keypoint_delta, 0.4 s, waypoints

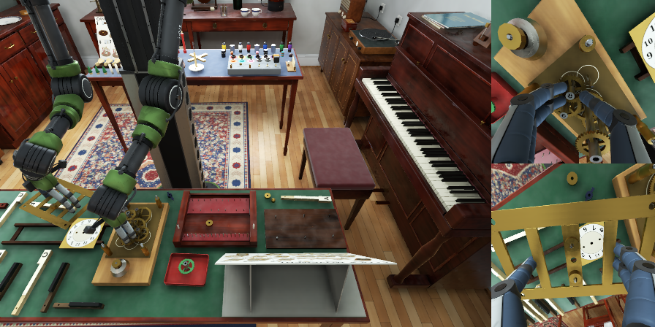R -634 706 531, 0 100 0, 92 0 -39, 109, tips 0 -63 146, 12 63 147, -12 63 147. L -403 770 442, 4 100 -4, -72 5 69, 18, tips 0 18 145, 12 -17 146, -12 -18 146. Base. Camera 1655, -1 71 71, 100 1 0

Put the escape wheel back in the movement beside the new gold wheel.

R500498500514501494487501506t500534501i500473502m500472502 L500450502504500496497500503t500501500i500500500m500500500 B500500500
